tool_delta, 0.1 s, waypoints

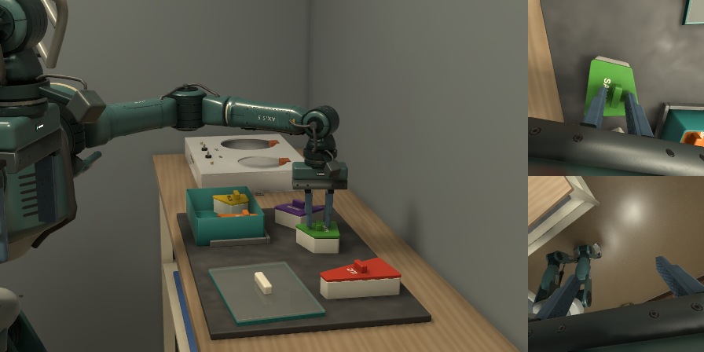R -243 268 771, 0 100 0, -15 0 -99, 110. L 116 530 1582, 0 100 0, -100 0 -1, 27. Base. Camera 603, 0 26 96, 100 0 0

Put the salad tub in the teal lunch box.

R500500500 L500500503501500499500 B500500500
